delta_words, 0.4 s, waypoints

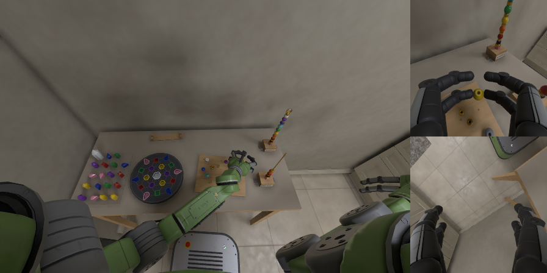R 646 593 157, 0 100 0, -83 0 56, 126, tips 18 -74 147, 18 74 147, -18 74 147, -18 -74 147. L 193 708 380, 46 53 71, 84 0 -54, 15, tips 18 16 131, 18 -15 130, -18 -16 131, -18 17 132. Base. Camera 812, 0 81 58, 100 0 0

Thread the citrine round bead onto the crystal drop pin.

R right 0 L right 31 up 84 near 32 cw 9 close 1t500500499i500500500m500503498r500497498 B500500500
